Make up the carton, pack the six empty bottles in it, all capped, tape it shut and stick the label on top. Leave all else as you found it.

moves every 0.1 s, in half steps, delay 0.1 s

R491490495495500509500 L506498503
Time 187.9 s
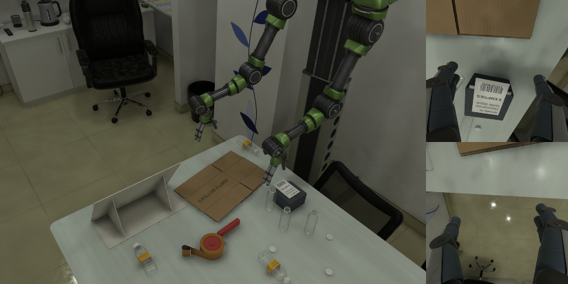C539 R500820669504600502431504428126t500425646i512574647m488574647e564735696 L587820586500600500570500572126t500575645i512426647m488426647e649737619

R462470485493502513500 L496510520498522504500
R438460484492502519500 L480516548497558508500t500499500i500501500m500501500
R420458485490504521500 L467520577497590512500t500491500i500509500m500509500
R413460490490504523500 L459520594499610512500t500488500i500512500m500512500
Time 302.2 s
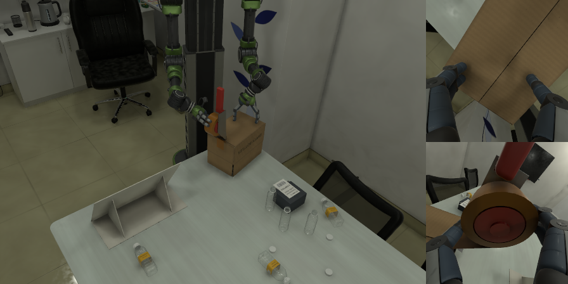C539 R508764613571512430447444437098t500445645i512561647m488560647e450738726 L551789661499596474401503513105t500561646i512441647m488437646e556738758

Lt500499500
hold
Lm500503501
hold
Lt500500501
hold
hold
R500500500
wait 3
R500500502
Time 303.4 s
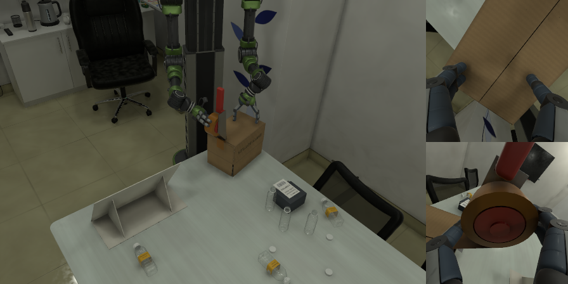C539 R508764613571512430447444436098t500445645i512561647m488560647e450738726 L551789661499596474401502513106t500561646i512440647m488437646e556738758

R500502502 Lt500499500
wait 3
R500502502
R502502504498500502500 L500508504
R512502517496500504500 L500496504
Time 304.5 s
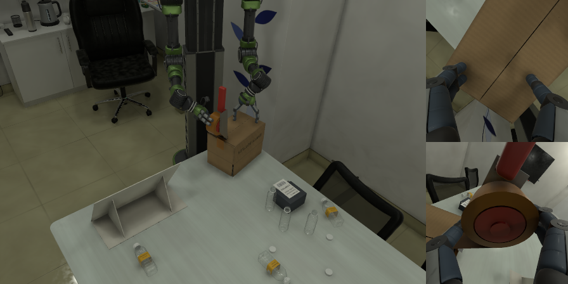C539 R512764617570512430449440439099t500445645i512561647m488560647e449738731 L552787660500597477401503510105t500561646i512440647m488439647e556738757

R525496534481500516500 L517488486541460504500t500503500i500497500m500498500
R525494534476500518500 L518494482553448505500m500498500
R528494538470500525500 L520496478561442506500t500503500i500497500m500497500
R534496545463500530500 L523496472563436510500
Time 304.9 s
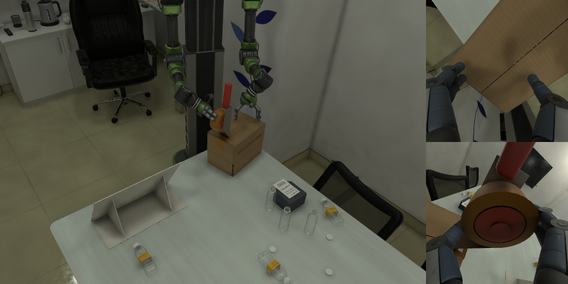C539 R516763622569510429453431445099t500445645i512562647m488560647e448738736 L554786659501600499401501489110t500564646i512437647m488437647e558737744

R539498551455500536500 L525496466566434514500t500502500i500498500m500498500
R544504558450502541500 L529498461564434520500
R546510564444502545500 L528500459563434524500t500502500i500498500m500498500
R551520570438502550500 L529502461557436529500
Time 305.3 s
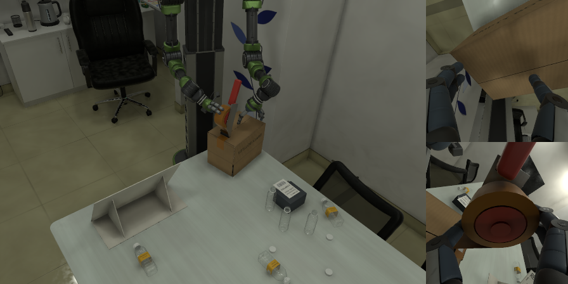C539 R522761629567506426468412464099t500446645i512563646m488561647e443737744 L558785654487593533411503455115t500567646i512435647m488435647e564731725

R553530571435500552500t500535496i500467500m500463500 L529506463551438531500i500498500
R553538571437500552500 L525512470541446530500m500499500
R551546570438500550500 L520516476533456527500
R546550566442500548500 L513520485520470518500
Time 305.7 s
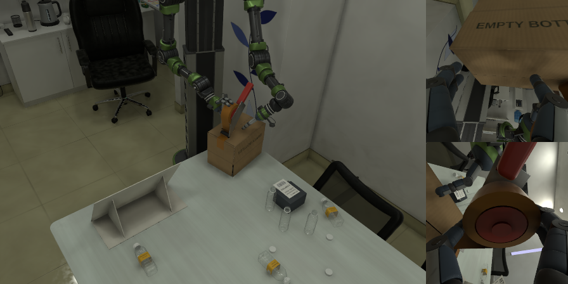C539 R531766641565498424500400502098t500448645i512564646m488563646e436736745 L562786648455575549431507428118t500568646i512432647m488433647e572724713

R546554562446500543500 L507522493
R537544553457500532500 L502520500
R528530540472500521500 L500514500500498500500
R517518527 L498512502t500501500
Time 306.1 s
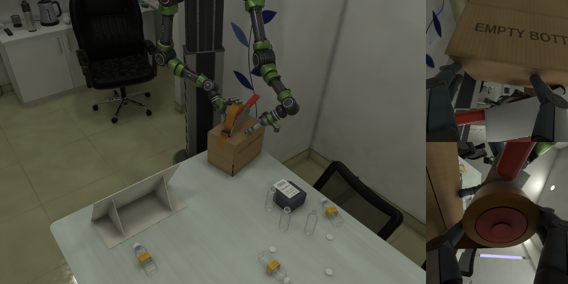C539 R537772648566492425521406528098t500447645i512563646m488562646e435737740 L563789647448570549436506423118t500568646i512432647m488432647e574721710

hold
R503504506502498498500
Li500501500
Lt500502499
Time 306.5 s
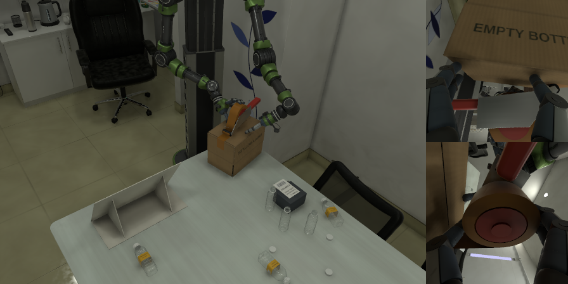C539 R539773651566491426524409533098t500447645i512563646m488562646e435737740 L563789647448570548436506423118t500567646i512432647m488432647e575721709

hold
R507502509504500498500
R531504535502502498500
R556506565502502500500 Lt500503499i500502500
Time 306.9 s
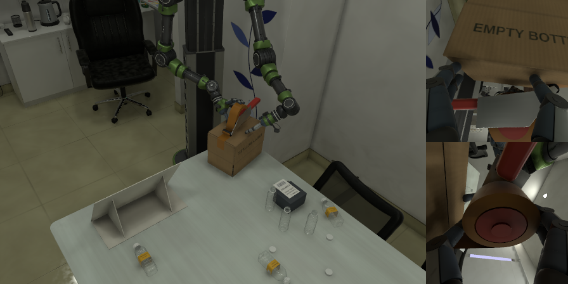C539 R539773651567491426524409533098t500447645i512563646m488562646e435737739 L563789646448570548436506423118t500567646i512432646m488432647e575721709

R572506586
R577504595
R578504599
R578502599 Li500502501
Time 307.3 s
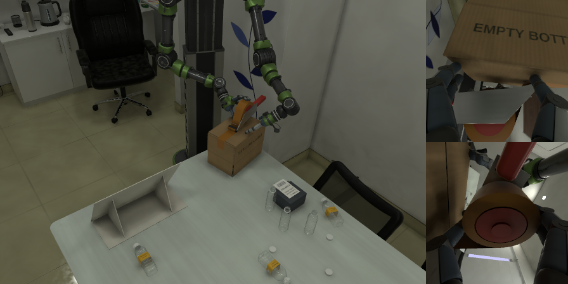C539 R550774664566491425526410534098t500447645i512563646m488562646e440738734 L563789647448570548436506423118t500568645i512432646m488432647e575721709

R578502599 Lt500503500
R578502599504498498500
R578504599502498498500 Li500503501
R575506595502500500500 Lt500504499
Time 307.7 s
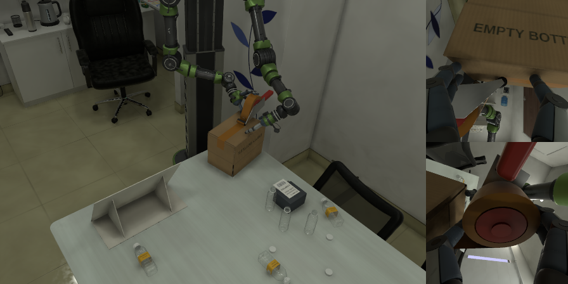C539 R563774679566491426526410534098t500447645i512563646m488562646e450738732 L563789647448570548436505423118t500568646i512432646m488432647e575721710

R570508588500500500500
R561510577498500502500
R548512562496498504500
R534516547496498504500
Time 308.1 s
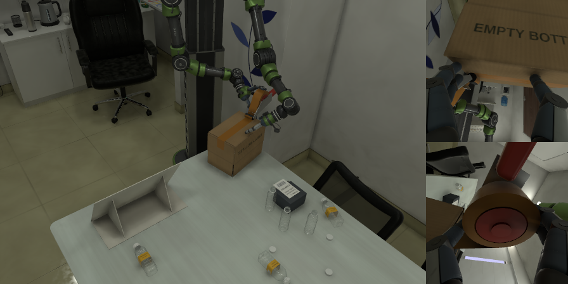C539 R575775694566490426529412538098t500447645i512563646m488562646e462737733 L563789647448570548436506423118t500568646i512433646m488432647e575721709

R523518532498500502500 Lt500504498
R514522519498500500500
R505524506498500500500 Li500502501
R498534496496500502500
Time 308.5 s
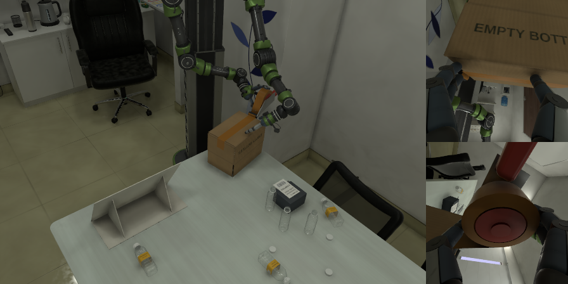C539 R578778698567489426530414540098t500446645i512562646m488561647e468736735 L563789647448570548436506423119t500569645i512433646m488432647e575721709

R493546495 Lt500503499
R495552494496500502500
R496556496 Lt500501500
R498550496 Li500500501
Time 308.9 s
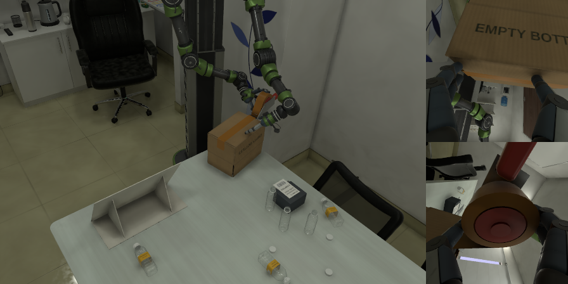C539 R578786698567489426531415541098t500446645i512562646m488561647e473735735 L563789646448570549437507423120t500571644i512434647m488432647e574721709

R496534496 Lt500500501
hold
R496504498 Lt500499501i500499500
hold
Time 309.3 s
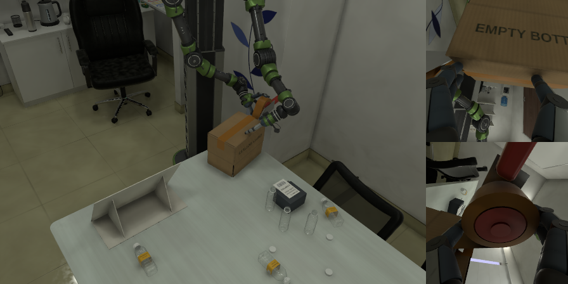C539 R578791698567489426531415542098t500446645i512562646m488561647e476734736 L563789646448570549437506423120t500570645i512434648m488432647e574721709

Lt500495501i500501500m500503501
Lt500491503i500504501m500506502
R507494507496500502500 Lt500488503i500507502m500508502
R518488522493500507500
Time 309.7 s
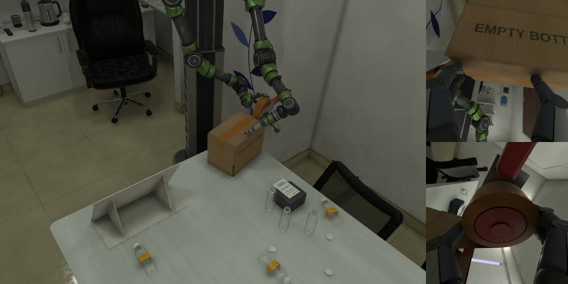C539 R579792698567489426532415542098t500446645i512562646m488561647e476734736 L563789646448571548437506423116t500569646i512433647m488438648e574721709

R525468530489500509500 L497510508i500508502m500504501
R523442530485500511500 Li500508501m500502500
R509430515481502514500 Lt500492502i500507501m500500499
R496428498479502516500 Lt500493501i500505501m500498499
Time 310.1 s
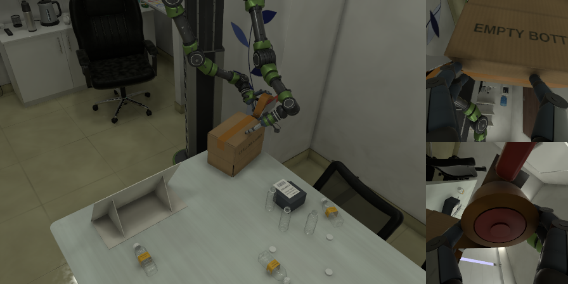C539 R582785702567488427537420548098t500445645i512562646m488561647e478733737 L563789646448570548437506423113t500567646i512434647m488441649e574721710

R478444480479500516500 Lt500495501i500504501m500496499
R467460465483500512500 Lt500497501i500502501m500496500
R464470461489500507500 Lt500498501m500496500
R471472467 Lt500499500i500501500m500497499
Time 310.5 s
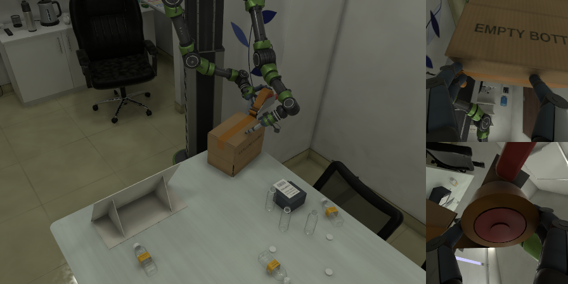C539 R578777698568486428543429555098t500445645i512562646m488561647e471735735 L563789646448571548437506423115t500567646i512434647m488436648e574721710

R469474465500500498500 L497504508m500498499
R462478455506500495500 L497496508
R446480437507500493500 L499486506t500499500
R430478420509500491500 L500474502t500499501i500499500m500499500
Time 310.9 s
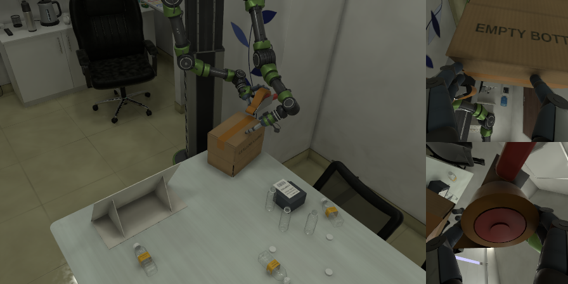C539 R573774691568487428543427554098t500445645i512562646m488561647e462737733 L563789647448571548437507423115t500567645i512434647m488435647e574722711

R417474405509500491500 L507452493t500501500i500498500m500498500
R410470398509500491500 L517432484
R424474417507500493500 L520434482500500500500t500501500
R453482450
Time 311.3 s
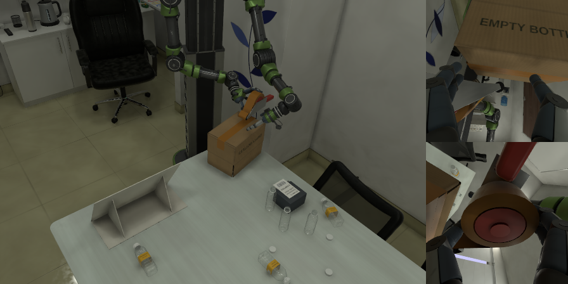C539 R560770675568488428539423550098t500445645i512562646m488561647e447738732 L565780644449571549437507423118t500568646i512432647m488433647e575721710

R480490480 L506480495
hold
hold
hold
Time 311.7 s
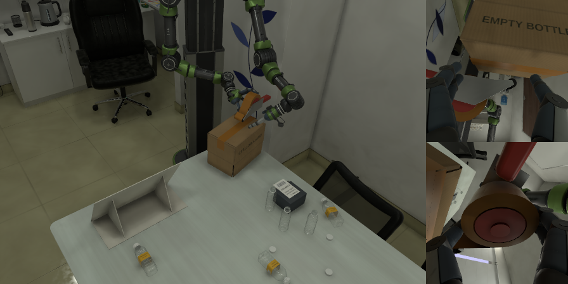C539 R557769672568488428539422550098t500445645i512562646m488561647e444738732 L566778644448570549437507423119t500568646i512432647m488432647e575721709

R473484470502500498500 L511468491
R448470443506500497500 L522442482
R442456443509502505500 L524440480
R454448464507504515500
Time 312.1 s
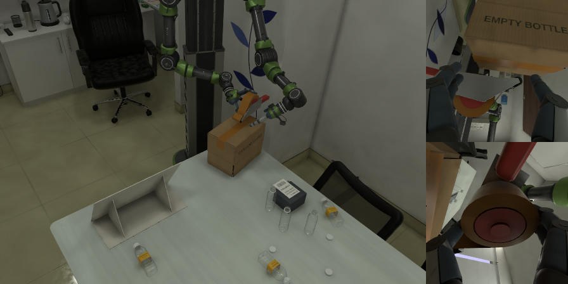C539 R552766665568490427539421548098t500445645i512562646m488560647e439737734 L569771641449571549437507423119t500568646i512432647m488432647e577719707

R462446475508506523500t500537497m500466500
R459448466507506530500
R451450444507508533500
R445452423505508536500
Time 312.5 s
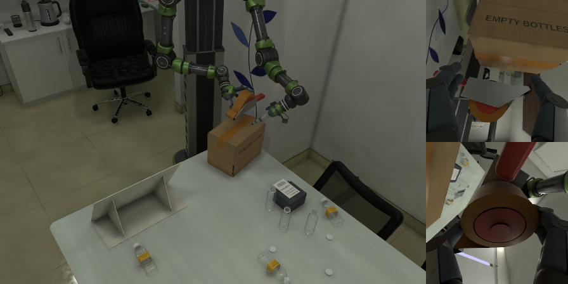C539 R544757658566505425554427542099t500445645i512561646m488560647e436737736 L570770641449570549437507423119t500568646i512432647m488433647e577718707

R439456407506508538500
R438460395507508537500
R437462387508508539500
R439466383510506541500
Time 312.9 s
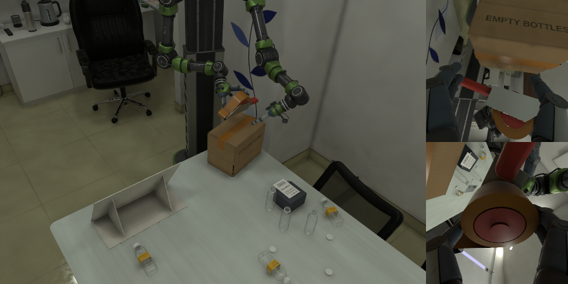C539 R534752641560522423570439537099t500445645i512561646m488560647e440737737 L570770641449570549437507423119t500568646i512432647m488433647e577718707

R441472381512504543500
R443474379516500543500
R445478379518496545500
R445480383522492544500
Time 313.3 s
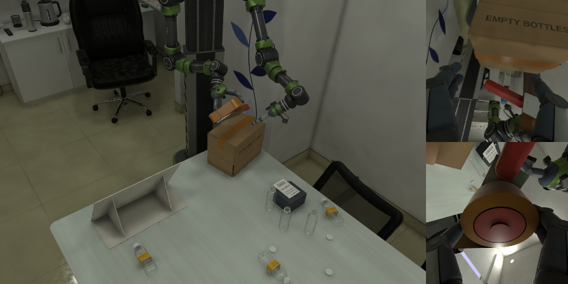C539 R525748621552542426583455533099t500445645i512561646m488560647e451738730 L570770641449570549437507423119t500568646i512432647m488433647e577718707

R443482389524488544500
R442482395528484544500
R441482405530480541500
R438480415534474541500
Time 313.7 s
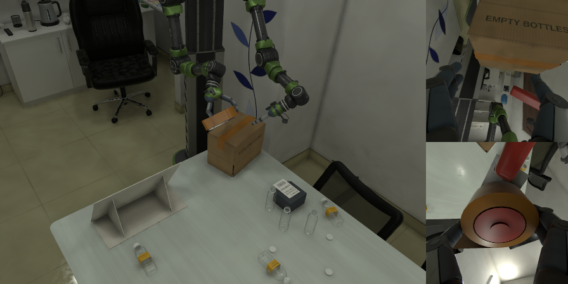C539 R517747606546562437589469535099t500445645i512561646m488560647e461736715 L570770641449570549437507423119t500568646i512432647m488433647e577718707

R433480430534470537500
R426482443536464537500
R420486455533460533500
R410490464533458531500
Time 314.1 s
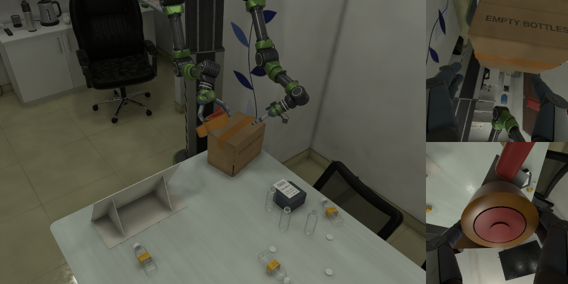C539 R504745595541583463585480548099t500445645i512561646m488560647e464731698 L570770641449570549437507423119t500568646i512432647m488433647e577718707

R399496475531456529500
R390502482529456527500
R377512491523454526500
R367520496518454524500
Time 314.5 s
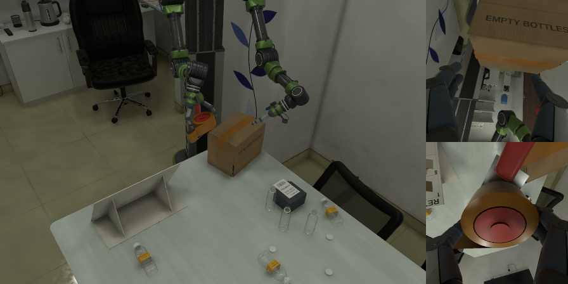C539 R489746592535592484576483563099t500445645i512561646m488560647e461727689 L570770641449570549437507423119t500568646i512432647m488433647e577719707

R357530501512456521500
R352538504508458519500
R348544504502462520500
R347546500494464519500
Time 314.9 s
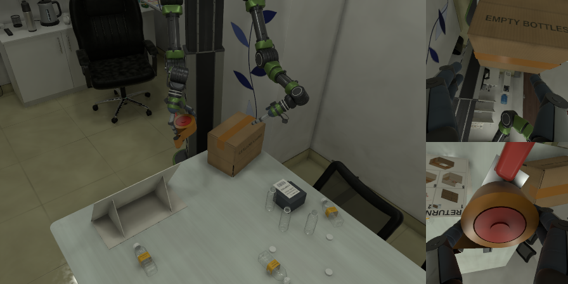C539 R463754592525597497558488581099t500445645i512561646m488560647e453728689 L570770641449570549437507423119t500568646i512432647m488433647e577719707

R351544492486470519500
R364538483482474518500
R404526485483484514500
R447510491
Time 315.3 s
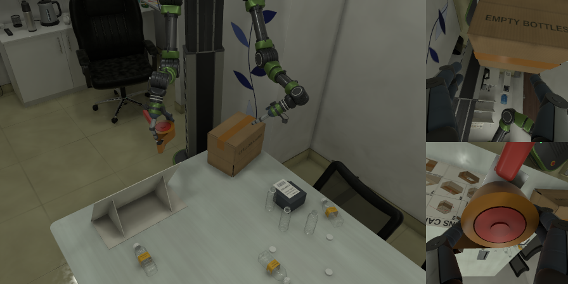C539 R443760590518598492547498588099t500445645i512561646m488560647e446730693 L570770641449570549437507423119t500568646i512432647m488433647e577719707

hold
hold
R502496504500500502500
hold
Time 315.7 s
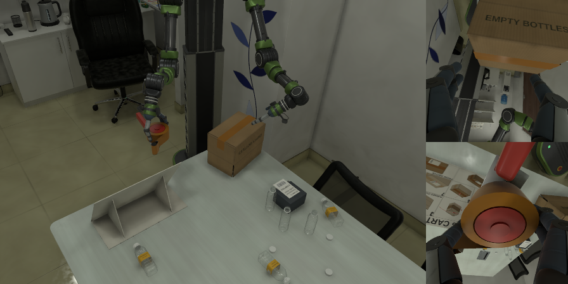C539 R441760589517598490547501588099t500445645i512561646m488560647e446730694 L570770641449570549437507423119t500568646i512432647m488433647e577718707

B500498503
B500494512
B500486525
B500479538
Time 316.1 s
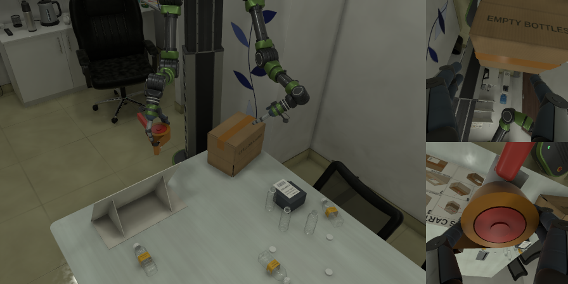C539 R445760587516598491544501590099t500445645i512561646m488560647e446730691 L572770643447570547439507421119t500568646i512432647m488433647e577718709

B500472550
B500466560
B500461568
B501458574
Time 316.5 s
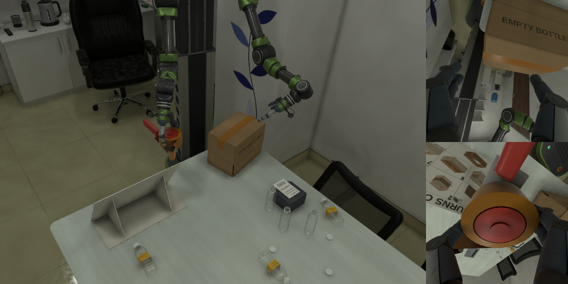C539 R465760576518598494526501597099t500445645i512561646m488560647e446730680 L579770654439570536455507411119t500568646i512432647m488433647e572718719

B501457578
B502456580
B501456579
B501458576
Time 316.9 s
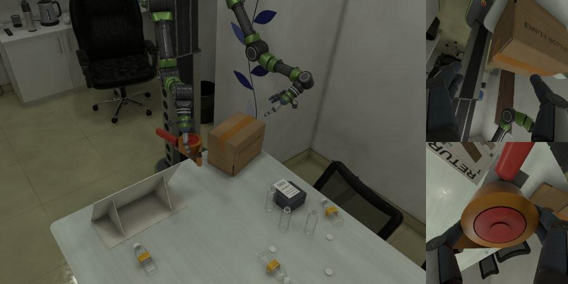C539 R491761567519598499503501600099t500445645i512561646m488560647e450730665 L585770669432570521477507403119t500568646i512432647m488433647e564718731

B501462570
R498494504500498500500 B501466562
B500471553
B500477541
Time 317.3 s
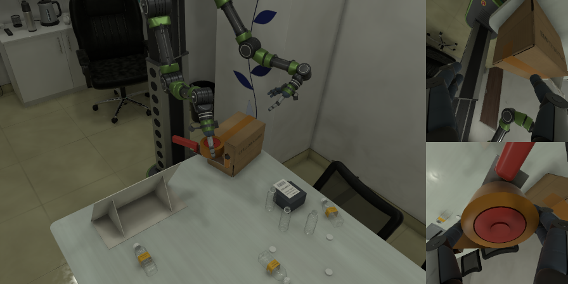C539 R510761565518598502487501599099t500445645i512561646m488560647e455730653 L586770681430571511492507401119t500568646i512432647m488433647e555718740

B500484529
B500492515
Ri500467500m500467500
hold
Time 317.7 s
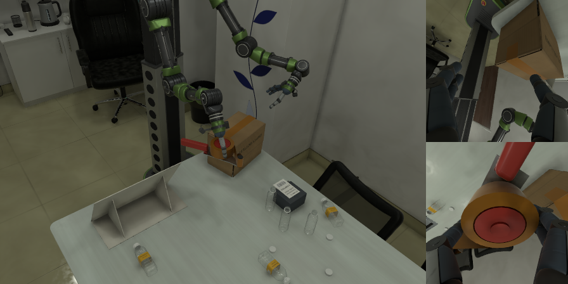C539 R517761565518598503481500598099t500445645i512561646m488560647e457730650 L587770685429571507497507400119t500568646i512432647m488433647e552718742

hold
hold
hold
hold
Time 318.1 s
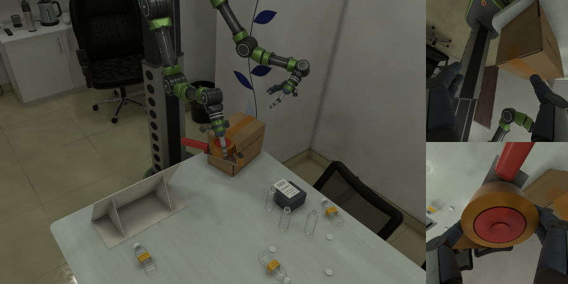C539 R517761565518598503481501598099t500445645i512561646m488560647e457730650 L587770685429570507497507400119t500568646i512432647m488433647e552718742

R498500500 L498502502
R498510502e504512496 L498512502e504510498
R498526504e504528496 L498528504e504526498
R498542504e502544498 L498546504e504542498
